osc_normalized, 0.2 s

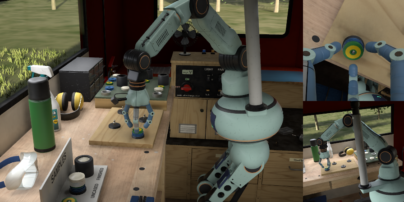R 370 433 65, 1 0 -100, 3 -100 0, 49, tips 0 -33 147, 28 16 147, -28 16 146. Base. Camera 184 1693 609, 10 -94 -33, -99 -11 0

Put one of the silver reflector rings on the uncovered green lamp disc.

[-0.005, -0.058, 0.176, 0.000, 0.000, 0.000, 0.25, 0.000, -0.009, 0.000, 0.006, 0.003, 0.000, -0.006, 0.006, 0.000, 0.000, 0.000, 0.000]
